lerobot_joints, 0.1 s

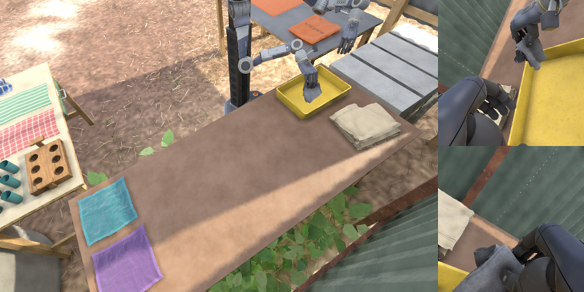R joints 27 31 -71 93 -30 -80 71, 580 -143 993, 41 -19 -89, 81 -37 45, 6, tips 17 41 122, 17 63 126, 4 61 126, -12 56 120, -28 57 109. L joints 34 59 -50 73 77 -84 -47, 569 138 1069, 3 -9 -100, -35 93 -9, 49, tips 15 -15 124, 21 -79 125, 4 -79 126, -13 -79 122, -28 -81 109. Torso joints 686. Base. Camera 971 -1166 1959, -43 32 -84, 70 71 -9
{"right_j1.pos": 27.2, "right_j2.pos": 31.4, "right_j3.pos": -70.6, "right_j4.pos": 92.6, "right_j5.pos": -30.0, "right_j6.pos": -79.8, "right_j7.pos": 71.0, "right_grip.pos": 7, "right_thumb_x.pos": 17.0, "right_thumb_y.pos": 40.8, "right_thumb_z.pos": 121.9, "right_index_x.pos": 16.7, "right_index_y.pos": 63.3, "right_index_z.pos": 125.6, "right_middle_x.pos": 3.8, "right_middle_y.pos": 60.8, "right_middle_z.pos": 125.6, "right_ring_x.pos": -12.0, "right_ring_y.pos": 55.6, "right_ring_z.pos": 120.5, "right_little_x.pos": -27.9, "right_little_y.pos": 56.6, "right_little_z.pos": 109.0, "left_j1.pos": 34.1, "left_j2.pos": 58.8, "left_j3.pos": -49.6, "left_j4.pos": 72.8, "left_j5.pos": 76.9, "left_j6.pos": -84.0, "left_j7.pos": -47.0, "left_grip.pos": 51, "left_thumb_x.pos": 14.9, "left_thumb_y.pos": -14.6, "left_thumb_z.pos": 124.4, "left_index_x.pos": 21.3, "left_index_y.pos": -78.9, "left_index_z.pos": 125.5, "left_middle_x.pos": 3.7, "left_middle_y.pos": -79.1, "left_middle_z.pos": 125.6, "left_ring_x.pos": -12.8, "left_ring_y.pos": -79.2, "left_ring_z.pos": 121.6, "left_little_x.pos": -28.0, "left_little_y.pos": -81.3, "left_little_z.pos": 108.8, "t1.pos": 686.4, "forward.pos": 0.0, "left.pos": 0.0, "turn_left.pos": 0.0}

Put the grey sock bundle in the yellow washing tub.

{"right_j1.pos": 29.9, "right_j2.pos": 30.3, "right_j3.pos": -72.0, "right_j4.pos": 91.6, "right_j5.pos": -29.7, "right_j6.pos": -74.5, "right_j7.pos": 69.9, "right_grip.pos": 0, "right_thumb_x.pos": 20.1, "right_thumb_y.pos": 71.8, "right_thumb_z.pos": 104.7, "right_index_x.pos": 19.7, "right_index_y.pos": 38.5, "right_index_z.pos": 115.7, "right_middle_x.pos": 4.6, "right_middle_y.pos": 48.9, "right_middle_z.pos": 120.4, "right_ring_x.pos": -11.8, "right_ring_y.pos": 53.6, "right_ring_z.pos": 119.3, "right_little_x.pos": -27.8, "right_little_y.pos": 56.6, "right_little_z.pos": 109.0, "left_j1.pos": 34.1, "left_j2.pos": 58.8, "left_j3.pos": -49.6, "left_j4.pos": 72.8, "left_j5.pos": 76.9, "left_j6.pos": -84.0, "left_j7.pos": -47.0, "left_grip.pos": 52, "left_thumb_x.pos": 15.1, "left_thumb_y.pos": -14.6, "left_thumb_z.pos": 124.4, "left_index_x.pos": 21.2, "left_index_y.pos": -78.6, "left_index_z.pos": 125.5, "left_middle_x.pos": 3.8, "left_middle_y.pos": -78.7, "left_middle_z.pos": 125.6, "left_ring_x.pos": -12.8, "left_ring_y.pos": -79.0, "left_ring_z.pos": 121.6, "left_little_x.pos": -28.0, "left_little_y.pos": -81.5, "left_little_z.pos": 108.8, "t1.pos": 686.4, "forward.pos": -0.1, "left.pos": 0.2, "turn_left.pos": 0.0}
